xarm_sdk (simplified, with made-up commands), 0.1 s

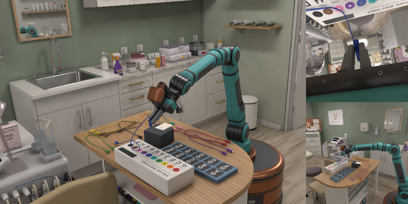R 967 98 214, 81 -6 -58, 8 100 0, 12. Base. Camera 1858 1048 740, -65 -69 -32, -71 70 -6
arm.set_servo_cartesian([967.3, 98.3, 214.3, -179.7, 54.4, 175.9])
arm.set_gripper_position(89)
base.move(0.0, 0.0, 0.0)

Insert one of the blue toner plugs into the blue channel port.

arm.set_servo_cartesian([971.9, 120.3, 155.0, -179.7, 54.2, 175.1])
arm.set_gripper_position(0)
base.move(-0.1, 0.1, 0.0)
